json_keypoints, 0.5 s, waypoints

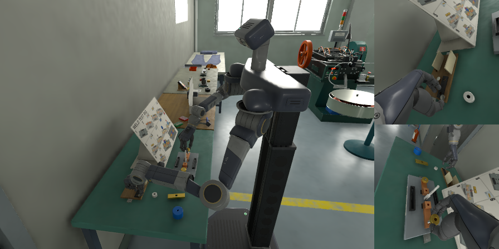R 348 -146 63, 0 0 -100, 64 77 0, 20, tips 15 30 124, 25 64 126, 7 65 125, -10 43 56, -22 42 51. L 564 191 50, 0 0 -100, -64 77 0, 25, tips 15 -27 124, 24 -67 125, 6 -67 125, -10 -40 66, -21 -39 59. Base. Camera 279 915 805, 6 -88 -47, -100 -6 -2
{"right": {"points": [348.0, -145.4, 183.3, 335.5, -161.0, 63.3, 361.1, -130.5, 63.3], "thumb": [15.0, 29.5, 124.1], "index": [24.8, 63.7, 125.6], "middle": [6.7, 65.1, 125.2], "ring": [-9.8, 42.9, 55.9], "little": [-22.0, 42.3, 50.9]}, "left": {"points": [563.4, 191.4, 170.2, 549.5, 208.8, 50.1, 578.3, 174.2, 50.2], "thumb": [15.1, -26.9, 124.3], "index": [23.6, -66.8, 125.4], "middle": [6.5, -67.0, 125.0], "ring": [-10.0, -39.9, 66.0], "little": [-21.0, -39.1, 59.4]}, "base": [0.0, 0.0, 0.000]}

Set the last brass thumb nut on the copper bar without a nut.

{"right": {"points": [346.8, -145.8, 174.1, 339.1, -155.9, 54.1, 355.2, -136.5, 54.1], "thumb": [16.9, 49.6, 117.1], "index": [22.1, 52.2, 121.8], "middle": [6.2, 54.3, 121.2], "ring": [-9.9, 42.3, 56.1], "little": [-21.3, 41.5, 51.6]}, "left": {"points": [563.4, 191.5, 170.1, 549.6, 208.7, 50.1, 578.2, 174.5, 50.1], "thumb": [15.6, -26.9, 124.3], "index": [23.3, -66.9, 125.4], "middle": [6.1, -66.6, 125.1], "ring": [-10.0, -40.1, 65.5], "little": [-21.1, -39.2, 58.7]}, "base": [-0.3, 0.0, 0.000]}
